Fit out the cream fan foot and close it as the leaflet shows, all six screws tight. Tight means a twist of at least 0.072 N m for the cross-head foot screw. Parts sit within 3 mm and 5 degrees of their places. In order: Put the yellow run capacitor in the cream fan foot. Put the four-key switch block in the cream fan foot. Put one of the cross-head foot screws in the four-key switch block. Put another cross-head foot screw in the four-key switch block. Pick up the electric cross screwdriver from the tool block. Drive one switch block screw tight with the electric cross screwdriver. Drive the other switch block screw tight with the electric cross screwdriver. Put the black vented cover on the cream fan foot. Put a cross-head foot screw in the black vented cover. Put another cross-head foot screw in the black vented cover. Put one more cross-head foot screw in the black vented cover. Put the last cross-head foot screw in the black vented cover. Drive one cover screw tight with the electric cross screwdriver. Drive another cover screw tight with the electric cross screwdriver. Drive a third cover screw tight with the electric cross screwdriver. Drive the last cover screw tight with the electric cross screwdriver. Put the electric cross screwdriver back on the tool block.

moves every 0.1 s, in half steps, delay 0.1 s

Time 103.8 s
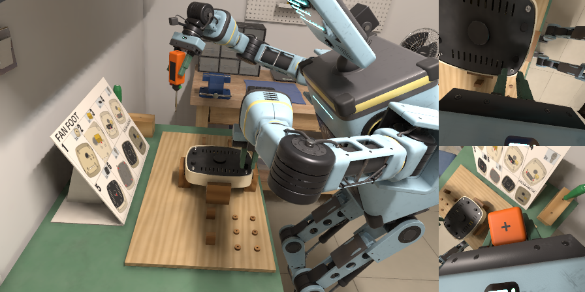C530 R471589516467584456419500559042e539580586 L532630447500599511600500500020e540576365

R591498430500480500500 L484486479532500498500
R593498431500480498500 L480490478534500498503e549528435
R593498433500480498500 L478492476536500501500e555528438
R593498433500480500500 L480492476536500501503
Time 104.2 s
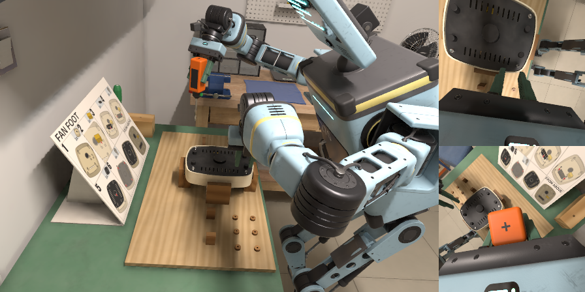C530 R491589502474584452412500547042e539581587 L528627443501594535600499500028e549581352

R593498431500480500500e487488483 L480492476536500501500
R593498431500478498500e484486479 L480490476536500499503
R593498431500478498500 L480490474536500499500
R593500431500480500500 L478490474536500501503
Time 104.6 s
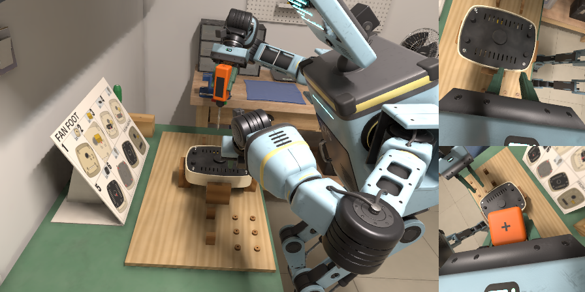C530 R511589488482584449406500533042e537579583 L523624438501581559600499500034e561587341

R589502434500480500500 L480490474536500501500
R585506440500480500500 L480488474536500501503
R555522460 L478488474536500499500
R523534484 L480490476534500498500
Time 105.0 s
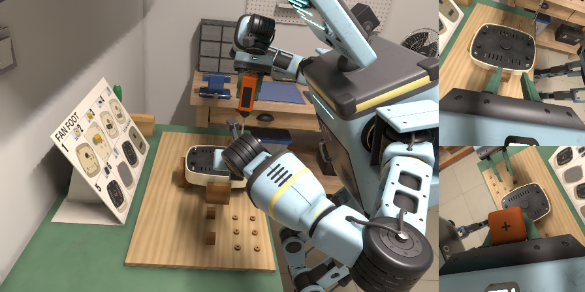C530 R530591474489584448402499520042e531577574 L519622432500562579600499500040e571594334

R504526498 L487494487520500501500
R500510502 L496498496508500501500
R500502502 L500498500502500500500
R500500500
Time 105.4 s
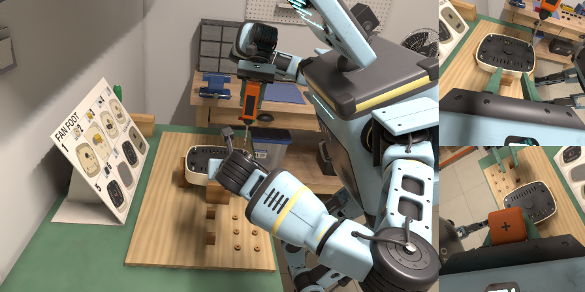C530 R531596473489584447402500520042e530579573 L516621429500551586600499500040e575598333

hold
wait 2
R500506500
R500512500
R500510502
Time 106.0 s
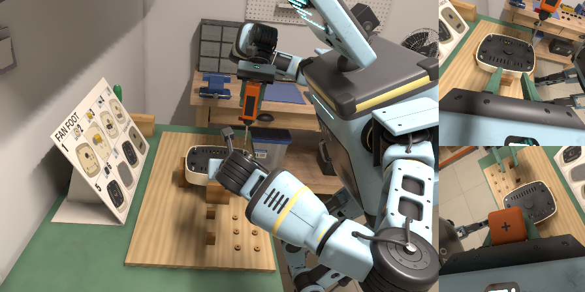C530 R531596473489584448402500520042e530580573 L516621429500551586600499500040e575598333

R500504502
R500504500
R500506500
R500508500
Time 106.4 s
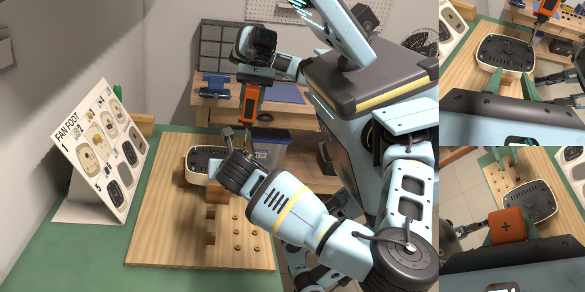C530 R531598473489584448402499520042e530581574 L516621429500551586600499500040e575598333

R500510500
R500514500 L500502500
hold
R498516500
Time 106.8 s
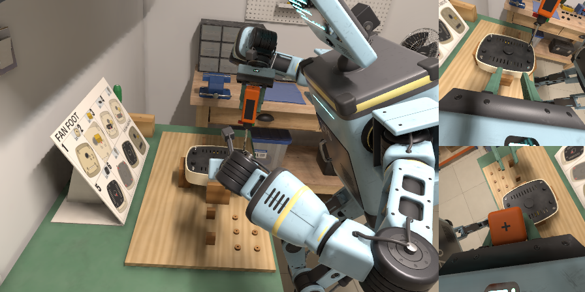C530 R531599474489584447402500520042e530581574 L517621429500551586600499500040e575598333

hold
hold
hold
R498516498
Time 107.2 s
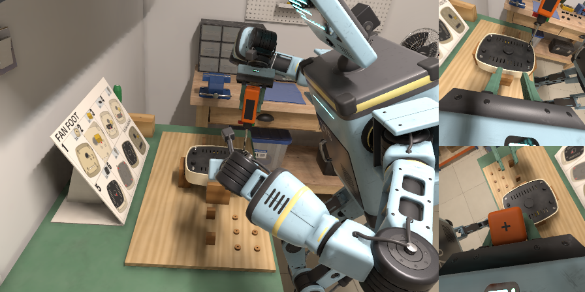C530 R531599474489584447402500520042e530582574 L517621429500551586600499500040e575598333

hold
hold
hold
R500516500
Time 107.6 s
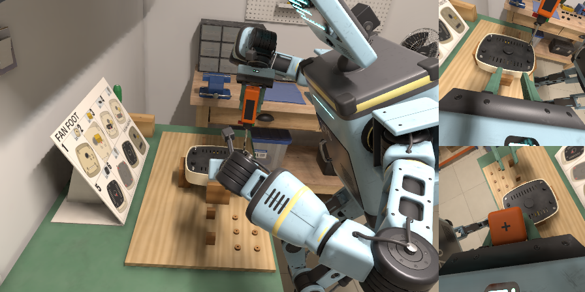C530 R531599474489584447402500520042e530582574 L517621429500551586600499500040e575598333

hold
R498516498
R498516498
hold
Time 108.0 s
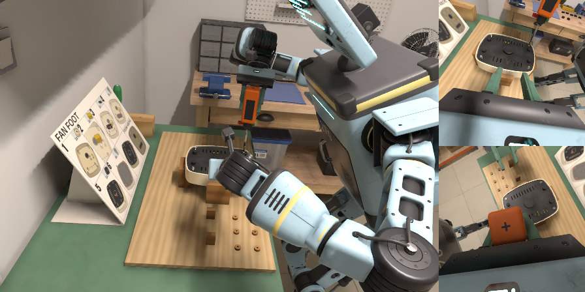C530 R531599474489584447402500520042e530582574 L517621429500551586600499500040e575598333

hold
hold
R498514500
hold
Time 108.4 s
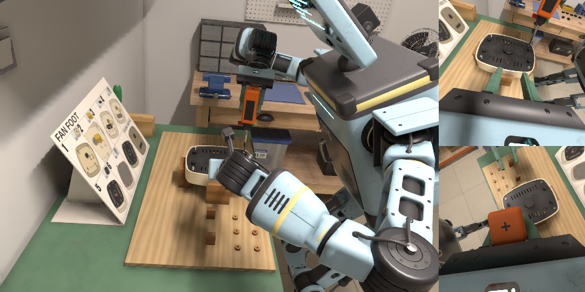C530 R531599473489584447402500520042e530582574 L517621429500551586600499500040e575598333

R498516500
hold
hold
hold
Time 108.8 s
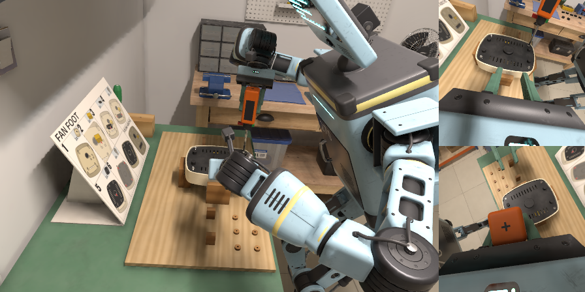C530 R531600474489584447402500520042e530582574 L517621429500551586600499500040e575598333

hold
hold
hold
R498516500
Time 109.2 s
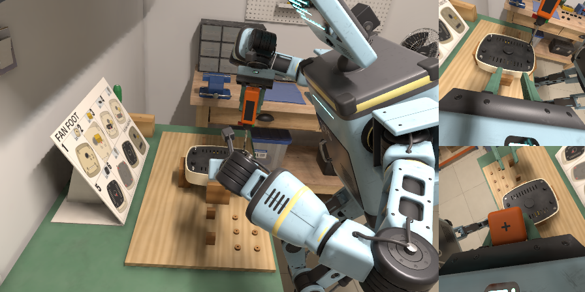C530 R531600474489584447402500519042e530582574 L517621429500551586600499500040e575598333

hold
hold
hold
hold
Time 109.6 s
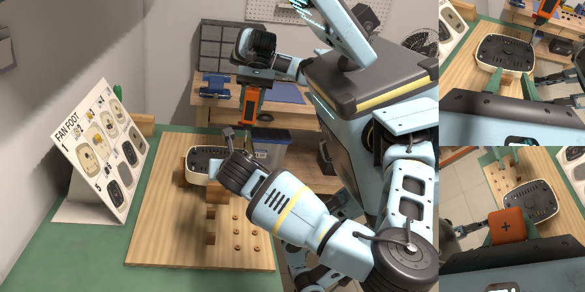C530 R531600474490584447402500518042e530582574 L517621429500551586600499500040e575598333

hold
hold
R498516500502504498500
hold
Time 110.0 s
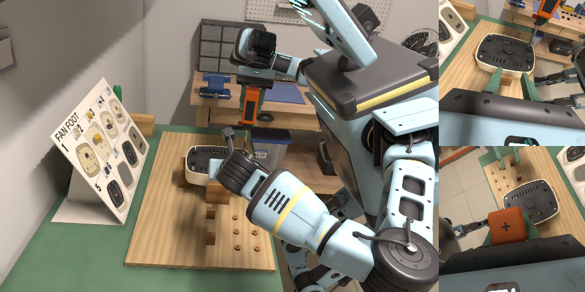C530 R532600474490584447402499517042e530583574 L517621429500551586600499500040e575598333

hold
R498514500502502498500
R498510500502498498500
R498506500502496498500
R500502500502494500500
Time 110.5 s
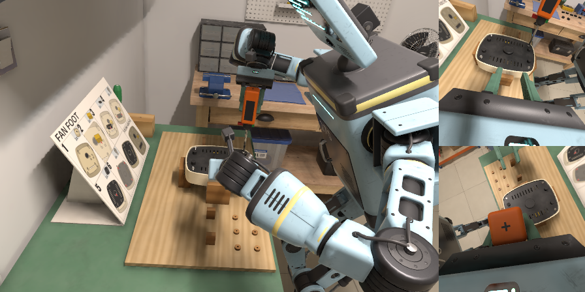C530 R531600473491584447401500516042e530583574 L517621429500551586600499500040e575598333

R500498500
R500490498e498486496
R500470494500504500500e497472492
R501456482498508502500
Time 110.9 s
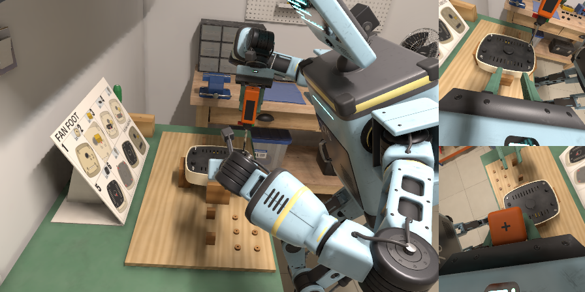C530 R531598473492584447401500515042e530582574 L516621429500551586600499500040e575598333

R500468446500506502500
R498488412
R498498396500502500500
R497502400
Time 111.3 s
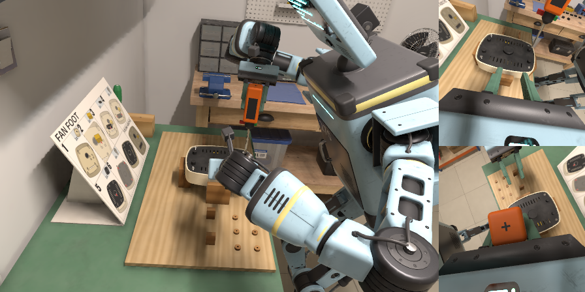C530 R531593459490585448402499518042e525576562 L516621429500551586600499500040e575598333

R500510424
R502516452
R500514478
hold
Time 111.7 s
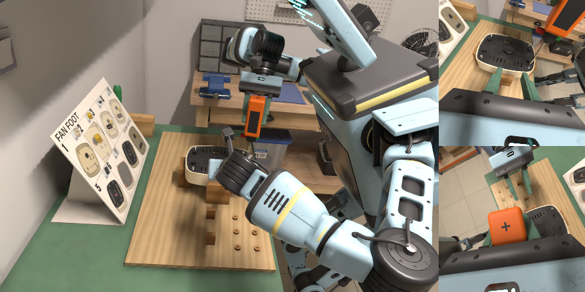C530 R531596445489584447402499519042e521574546 L516621429500551586600499500040e575598333

hold
hold
hold
R504504500
R506510500
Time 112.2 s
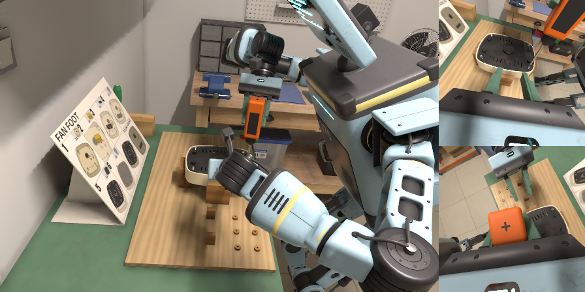C530 R531596445489584447402499519042e521575545 L516621429500551586600499500040e575598333

R504508500
R500504500
R500504500
R500508500
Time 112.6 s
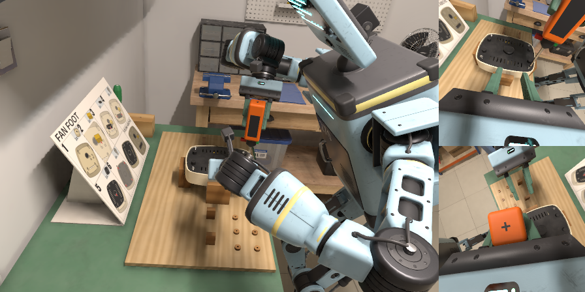C530 R532598444489584447402499519042e521576545 L516621429500551586600499500040e575598333

R500508500
R500510500
R500512500
R500514500
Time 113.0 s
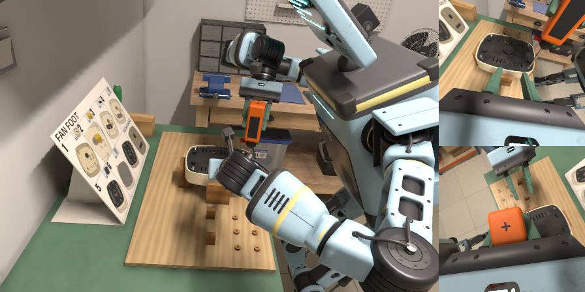C530 R532599445489584447402499519042e521576545 L517621429500551586600499500040e575598333

R500516500
hold
hold
R498516498
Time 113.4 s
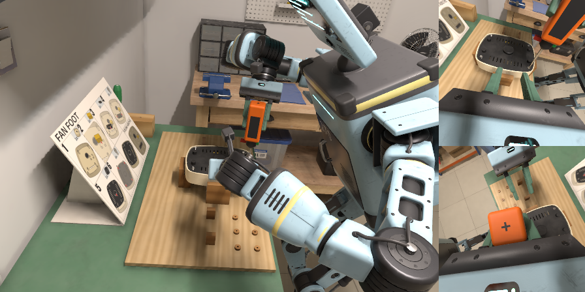C530 R532599445489584446402499519042e521577546 L517621429500551586600499500040e575598333

hold
hold
R500516498
hold
